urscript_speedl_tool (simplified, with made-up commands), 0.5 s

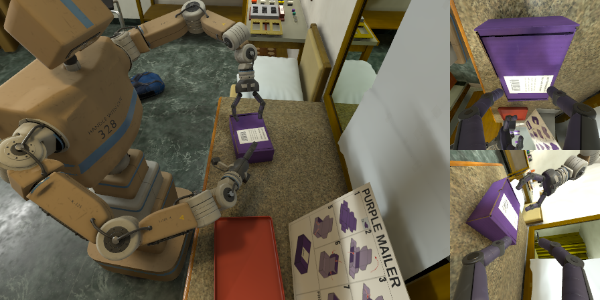R 84 646 566, 41 20 89, 34 -94 5, 46, tips 0 -32 146, 0 31 146. L 92 663 767, 7 87 -50, 99 0 14, 75, tips 0 46 146, 0 -45 147. Base. Camera 785, 0 75 66, 100 0 0

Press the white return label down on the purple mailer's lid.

right: speedl(in_tool([0.003, 0.001, 0.003, 0.00, 0.00, 0.00]), a=5)
right: rq_move(162)
right: set_thumb([0.000, 0.000, 0.000])
right: set_index([0.000, 0.000, 0.000])
left: speedl(in_tool([0.159, -0.039, -0.157, 0.00, 0.00, 0.00]), a=5)
left: rq_move(104)
left: set_thumb([0.000, 0.000, 0.000])
left: set_index([0.000, 0.000, 0.000])
set_base([0.000, 0.000, 0.000])
